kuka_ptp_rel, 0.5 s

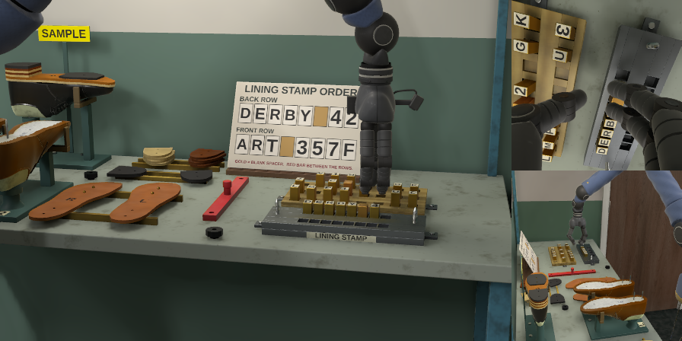R joints -6 134 -44 102 -32 34 -77, 425 -884 884, 0 0 -100, -100 -1 0, 24, tips 0 -24 177, 15 22 178, -15 23 179. Torso joints 531. Base. Camera -1084 -783 1294, 96 7 -25, 7 -100 -1

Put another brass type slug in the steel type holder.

PTP_REL {A1 -9.05, A2 -1.58, A3 11.84, A4 -6.87, A5 -2.92, A6 2.47, A7 8.81}
GRIP(24.2)
